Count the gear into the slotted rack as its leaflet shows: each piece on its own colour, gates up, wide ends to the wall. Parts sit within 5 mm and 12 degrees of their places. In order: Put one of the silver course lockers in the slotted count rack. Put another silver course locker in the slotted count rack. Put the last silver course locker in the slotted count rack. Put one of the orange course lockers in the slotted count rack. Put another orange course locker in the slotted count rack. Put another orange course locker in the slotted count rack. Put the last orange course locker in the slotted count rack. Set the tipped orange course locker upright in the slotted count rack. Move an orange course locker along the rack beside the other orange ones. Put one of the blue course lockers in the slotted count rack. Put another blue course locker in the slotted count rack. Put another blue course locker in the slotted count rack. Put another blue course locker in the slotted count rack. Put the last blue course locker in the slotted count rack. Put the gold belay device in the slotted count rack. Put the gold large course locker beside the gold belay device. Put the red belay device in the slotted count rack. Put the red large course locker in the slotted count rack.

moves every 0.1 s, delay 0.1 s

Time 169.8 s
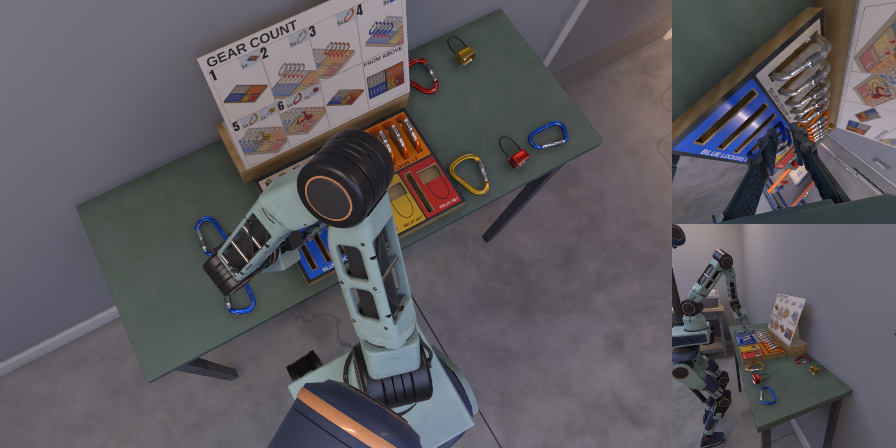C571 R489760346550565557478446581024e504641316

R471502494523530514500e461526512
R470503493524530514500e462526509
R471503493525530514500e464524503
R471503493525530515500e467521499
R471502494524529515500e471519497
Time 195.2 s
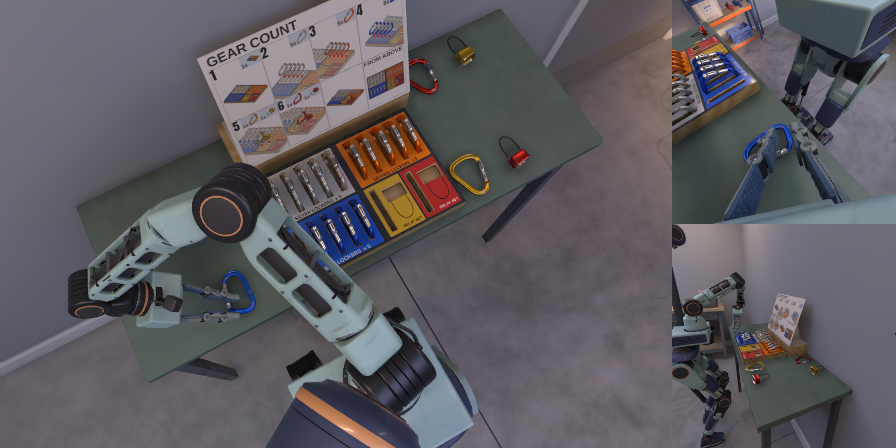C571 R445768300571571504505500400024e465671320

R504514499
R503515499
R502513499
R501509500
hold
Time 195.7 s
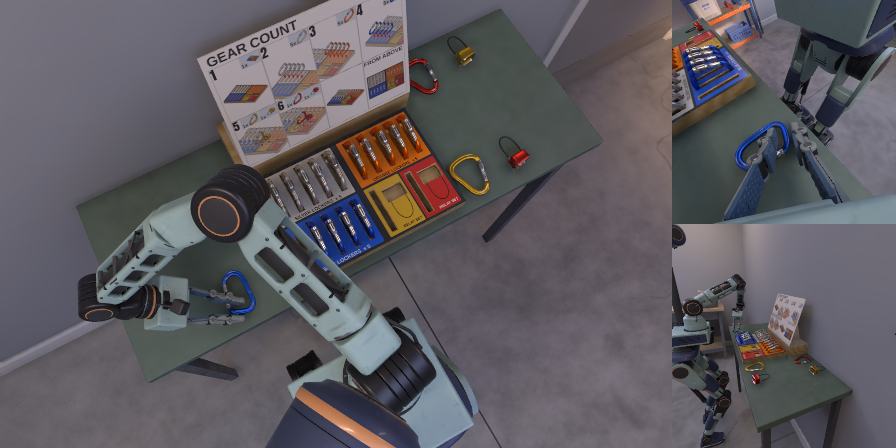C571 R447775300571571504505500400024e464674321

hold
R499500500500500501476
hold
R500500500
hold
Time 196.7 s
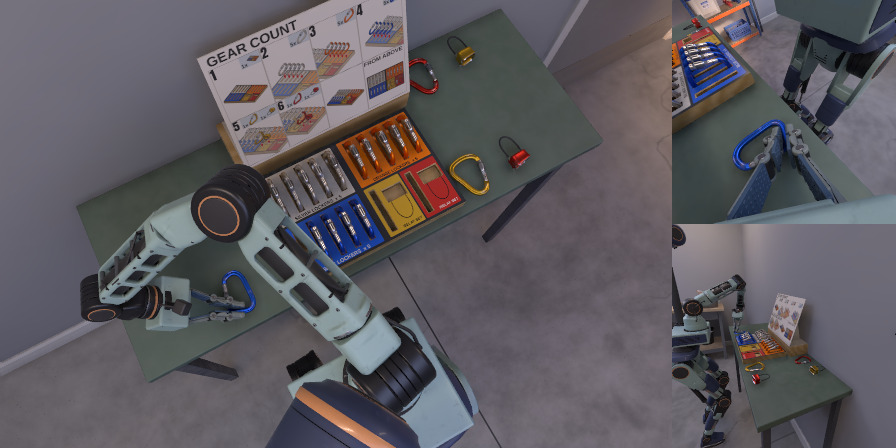C571 R447776300570571504505500400008e464675322

R502488503504505502500
R506485508511513506500
R509484512518521509500
R512485515522527511500
R513487517525530512500
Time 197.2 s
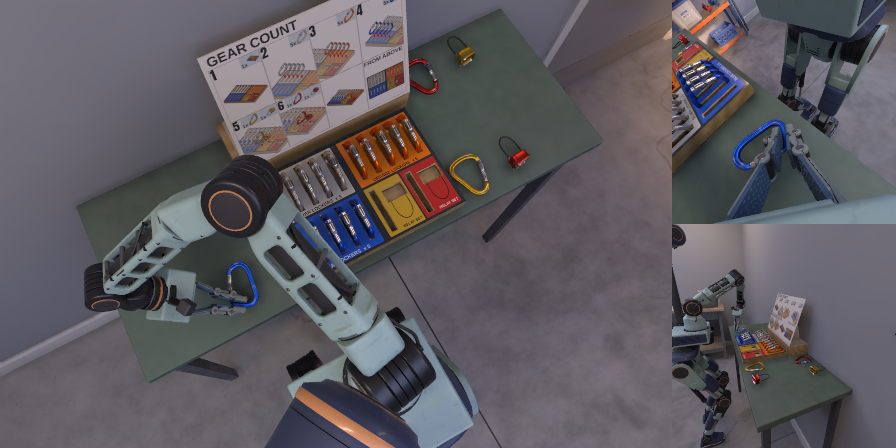C571 R449770303565576503486516402008e471664321

R513489518526531513500
R512490518525530513500
R513491518525530513500
R513492519526530512500
R513492519526531512500
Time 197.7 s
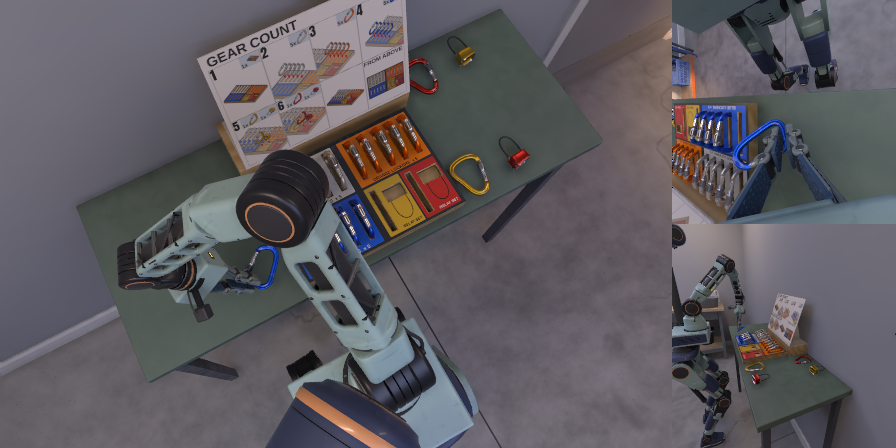C571 R456765313547588510430544443008e487643310

R513492518526531513500
R513492518526530513500
R514492518526530512500
R513493518526531512500
R514493519527531513500
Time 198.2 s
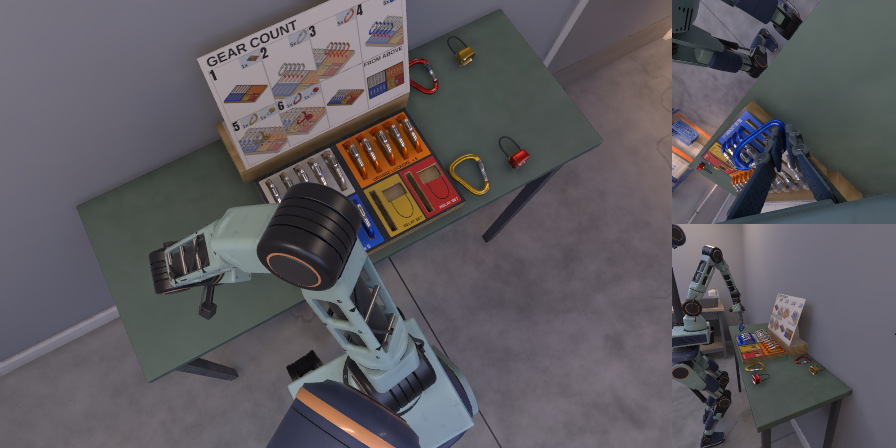C571 R464760323537588530407534514008e495632295

R514493519527531513500
R514494518526530513500
R513495518526530513500
R513496517525529512500
R511498515521525510500
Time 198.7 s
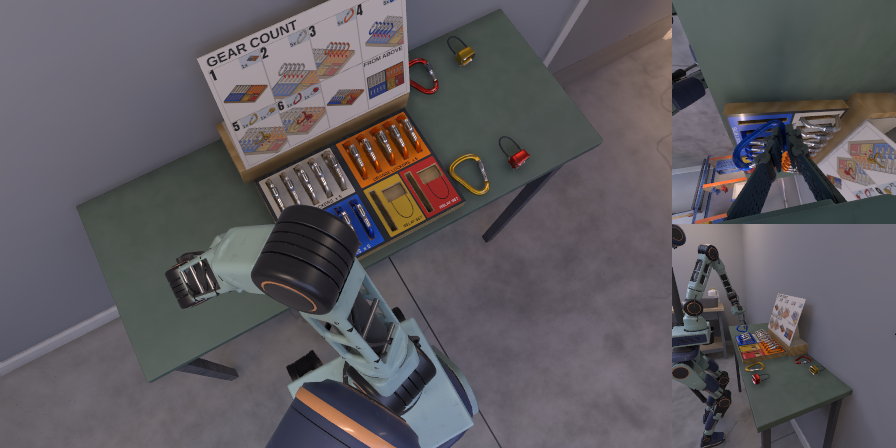C571 R471757334539578550430490570008e493631289

R509500512517520508500
R506502507511513505500e491506508
R503504503506507503500
hold
R500501500
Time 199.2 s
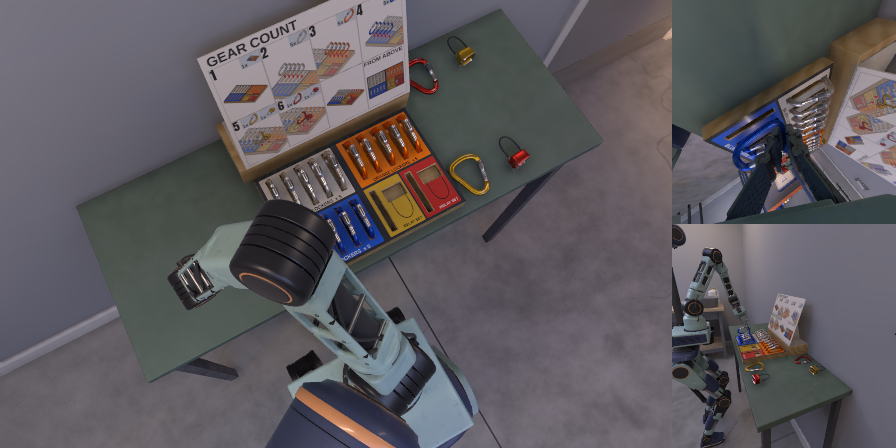C571 R476758339547569556458462582008e487634292

R500500500
hold
R500501500
R500504500500500501500
R500509500501500501500
R500511499
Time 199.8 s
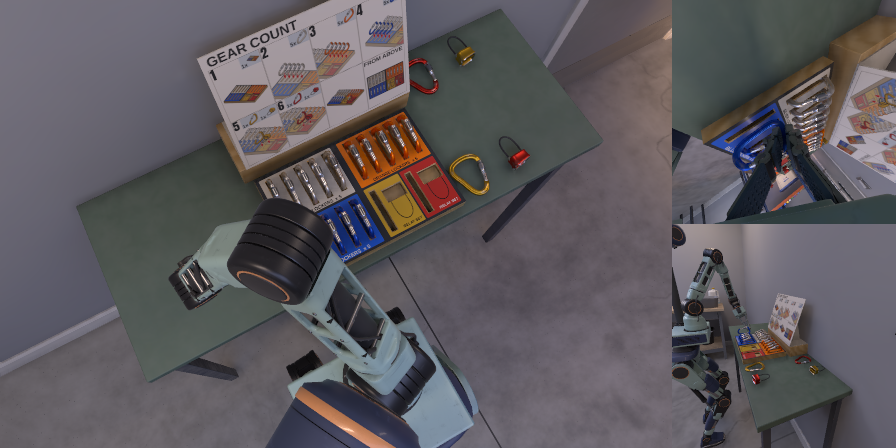C571 R476759339546569556459461582008e487635292

R499512499
R500512500
R500512500
R500510500
R500507500500500501500
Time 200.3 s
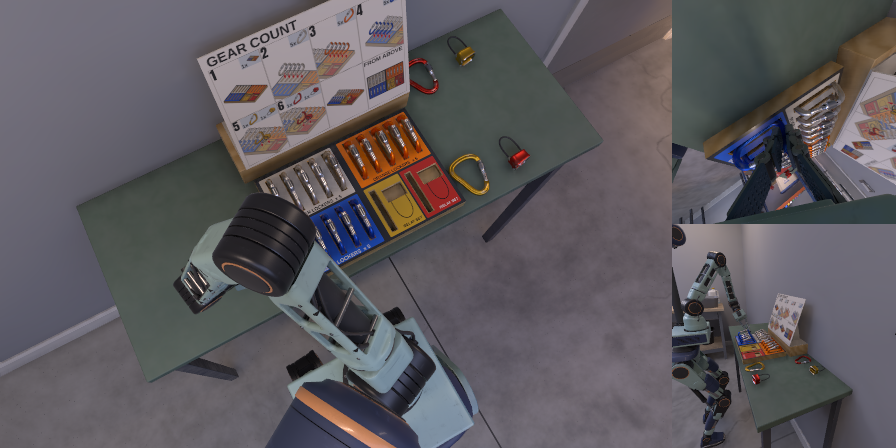C571 R476765339546568556459460582008e481639295

R500504500
hold
hold
R500500500500500500511
hold
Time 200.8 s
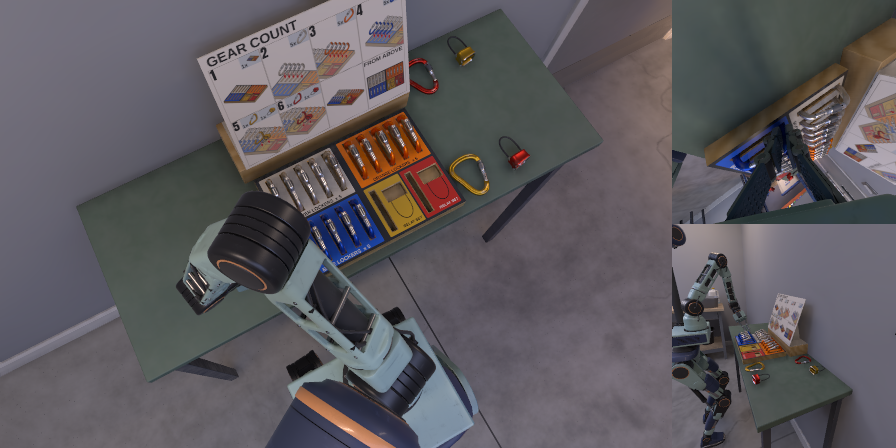C571 R476767339546569557459460582008e480640296

hold
hold
R500500499
R496497497
R492494494500500500540
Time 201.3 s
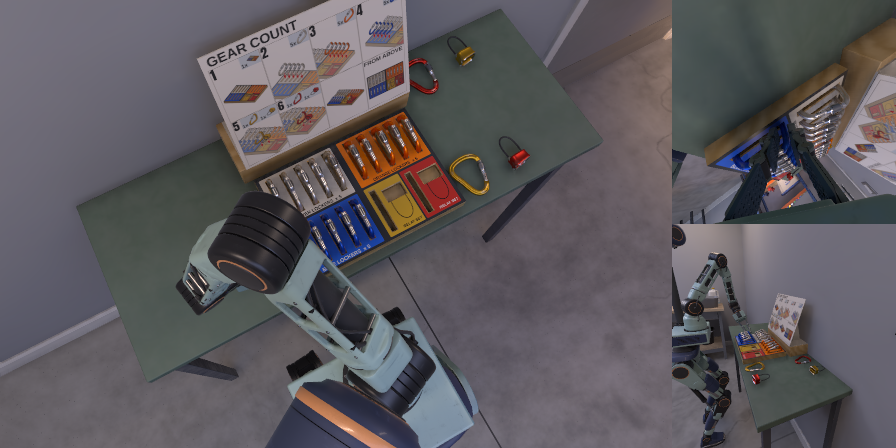C571 R475767339546569557459460582018e480640296

R488490492500500500540
R486486491500500500540
R490478494500500499533
R495471497
R499471499
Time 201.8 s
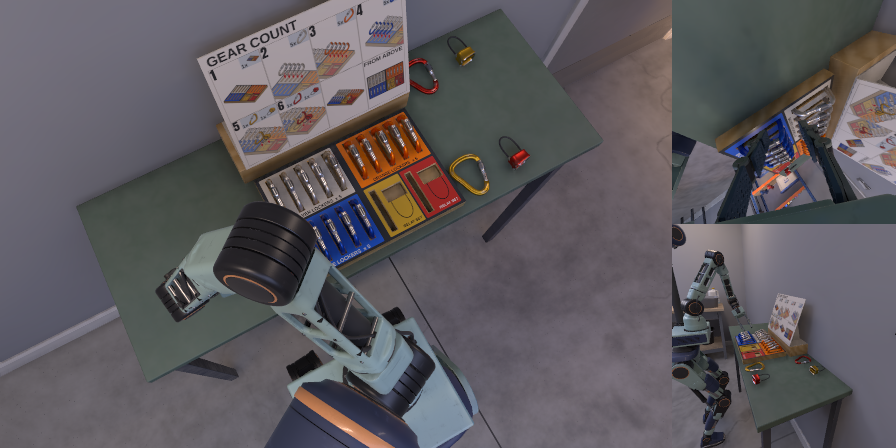C571 R470758335546568557459460582059e483637292

R500474500
R500481501
R500489501
R500495500
hold
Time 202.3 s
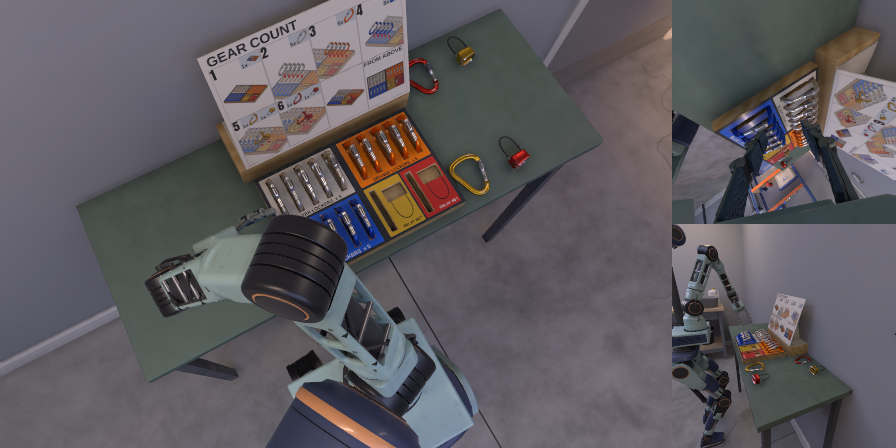C571 R470748335546569556459460582059e491631286

hold
hold
B500499500
B500497500
B500493500
B500489500
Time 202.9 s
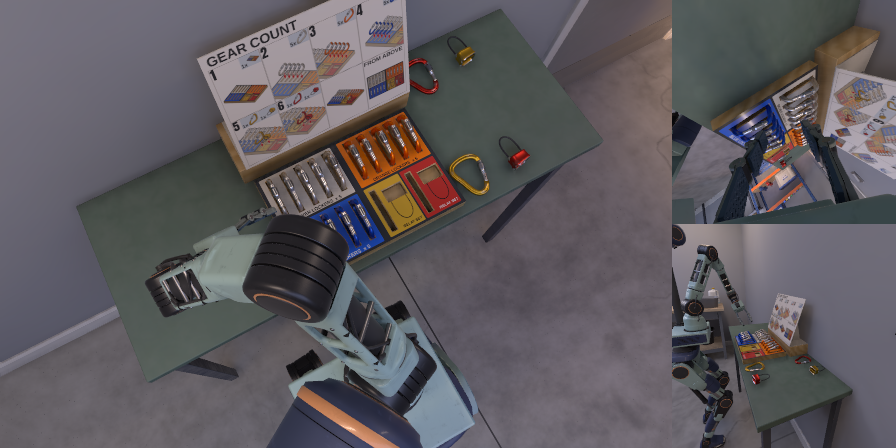C571 R470748335546568556459460582059e491631286

B500486500
B500483500
B500479500
B500476501
B500474501
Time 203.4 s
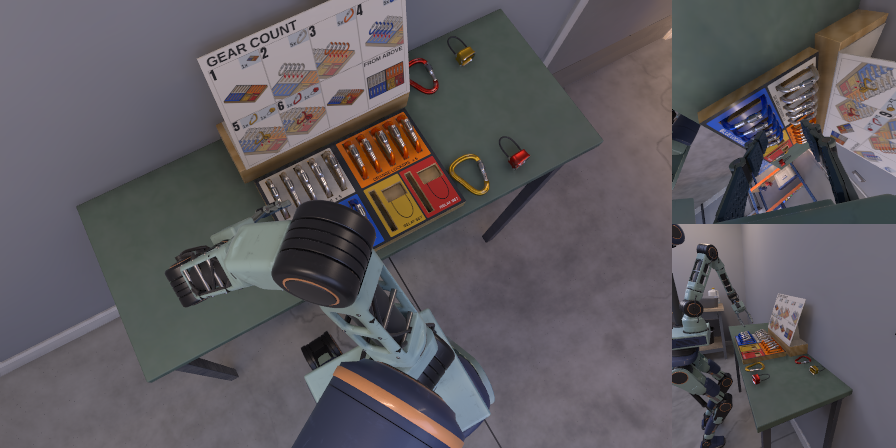C571 R478748339546568556459460582059e499631290

B500472500
B500469500
B500467500
B500465500
B500464501
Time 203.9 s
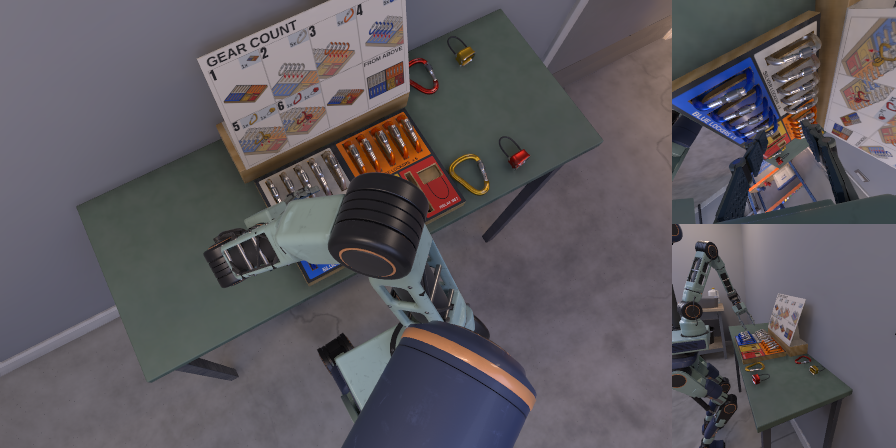C571 R493748347546568557459460582059e513631298

B500463501
B500462500
B500462500
B500462501
B500462501
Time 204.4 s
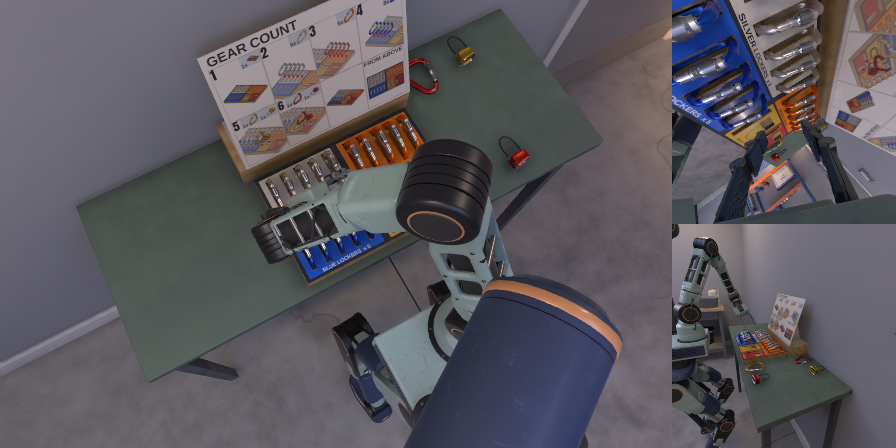C571 R511748357546568557459460582060e531631307

B500462500
B500464500
B500465500
B500466500
B500468501
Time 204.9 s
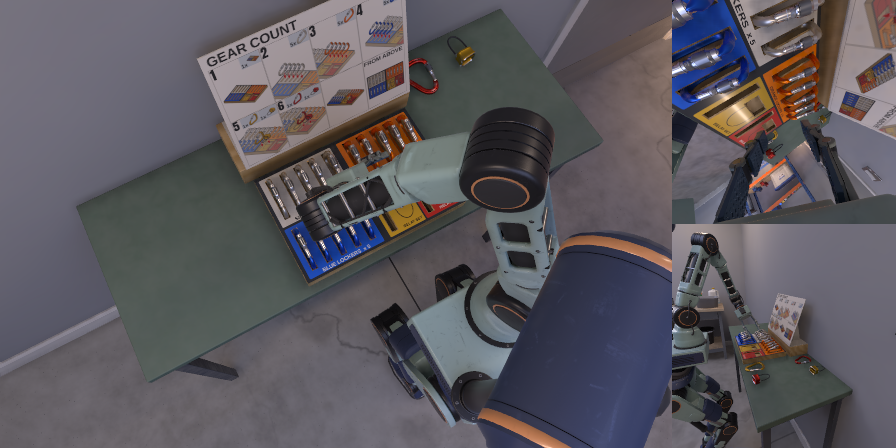C571 R529748366546568557459460582059e549631317

B500471501
B500473500
B500475500
B500478500
B500482500
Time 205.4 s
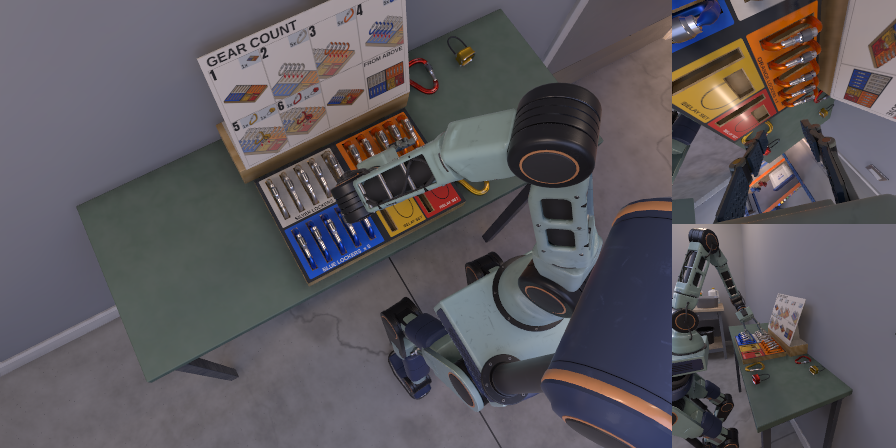C571 R543748374546569557458460582059e563631324

R499500500 B500485500
B500489500
B500492500
B500495500
hold
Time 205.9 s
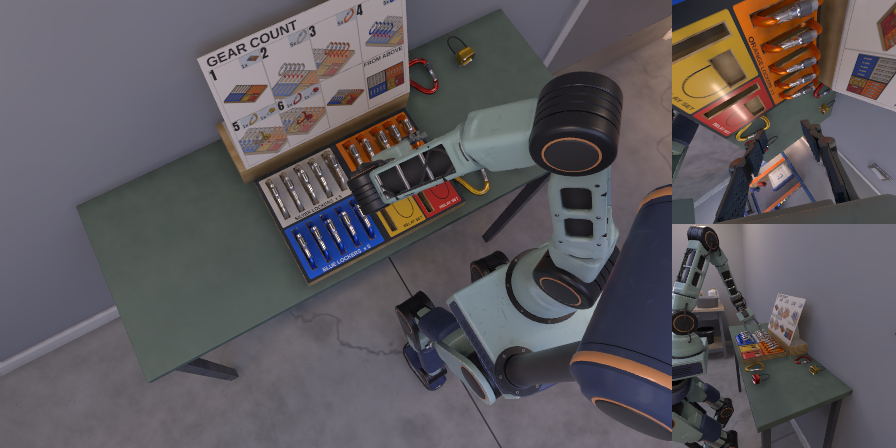C571 R548748377546569557458460582060e570631328

hold
hold
hold
R501497503500501501500
R503494507500503502500
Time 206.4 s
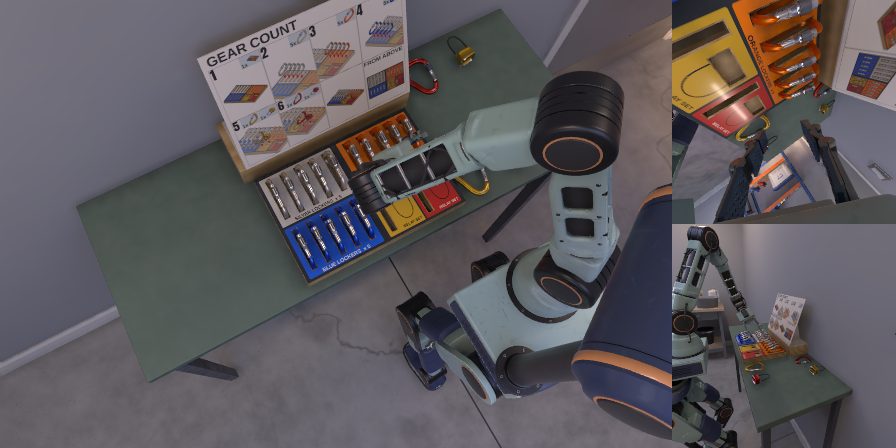C571 R549747377546569557459460582059e570631328

R508495517499508505500
R512498528498513508500
R517503539497517512500
R521507548496521515500
R523509552496523516500
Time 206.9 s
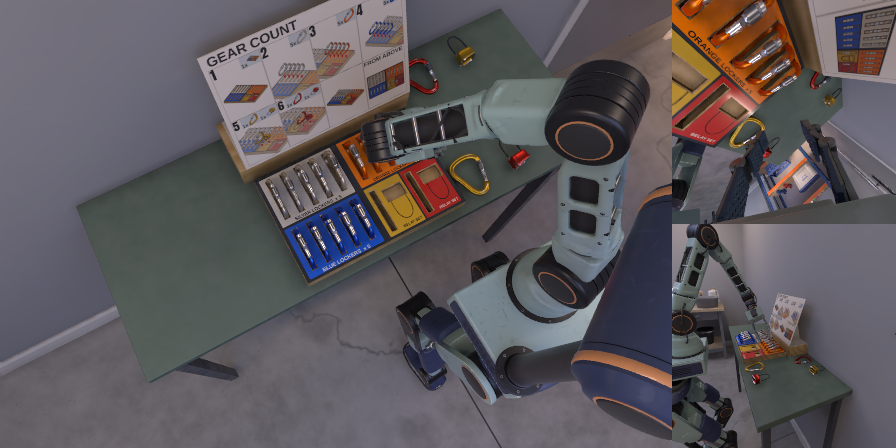C571 R555747391546577543485459590059e576630331

R524510554497524516500
R523510554497524516500
R524510556497525517500
R524510555497524517500
R523510555497524517500
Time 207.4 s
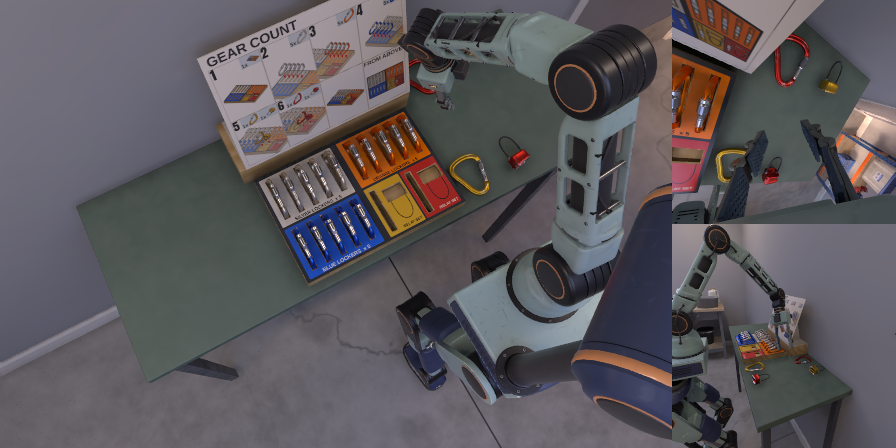C571 R568752422534592517539469587059e582635348

R523510554497524517500
R522510552498523516500
R519510546498521514500
R515510539498517512500
R512511531499513509500
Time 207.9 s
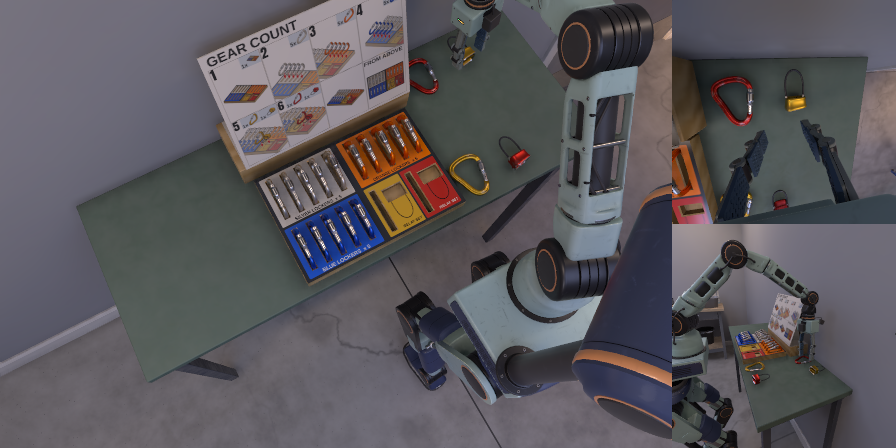C571 R580757449510600502578491562059e593649370

R509511523499510507500
R504510513500507505500
R502508506
R500504502
hold
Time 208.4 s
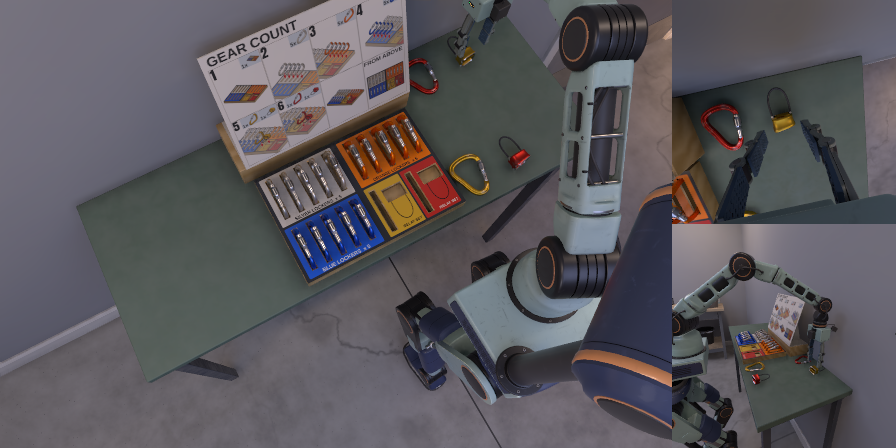C571 R584762458500600500586500551059e599659379

R500500500500500500500
hold
R500501500
R500507500500501500500
R500513500
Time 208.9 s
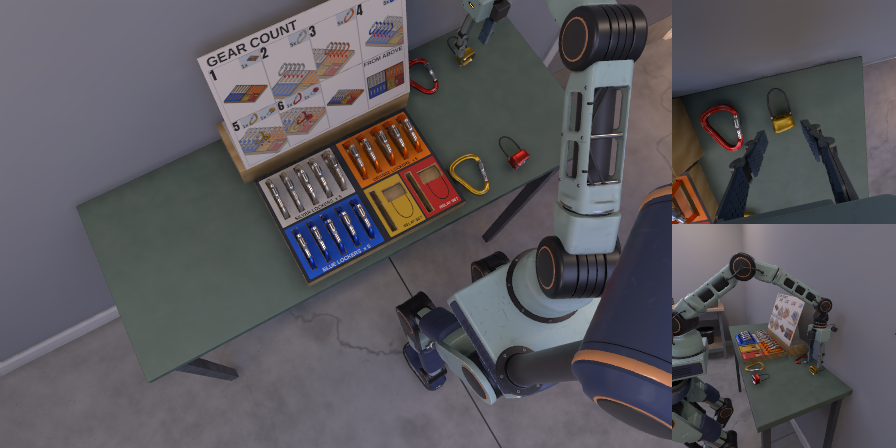C571 R583762458500600500586500551059e599659379

R499518500500501500500
R499519499
R500517499501501500500
R501512500
R500505500
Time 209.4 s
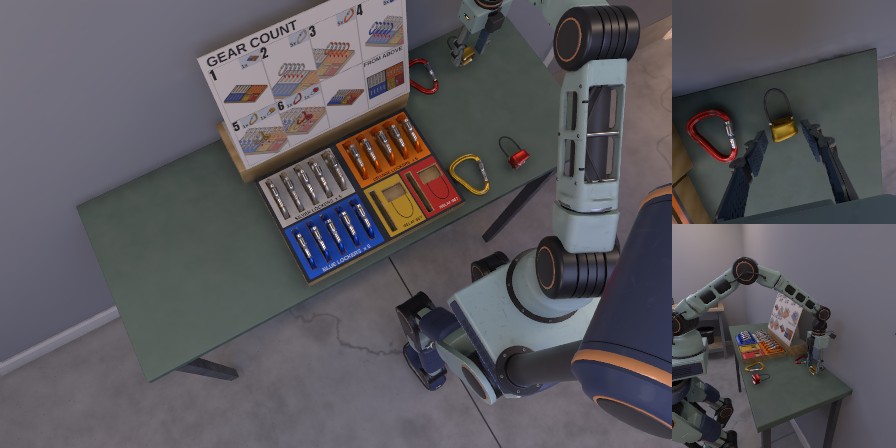C571 R583772458500600500587500549059e598662381

hold
R500500500
R500500500500500500480
hold
hold
hold
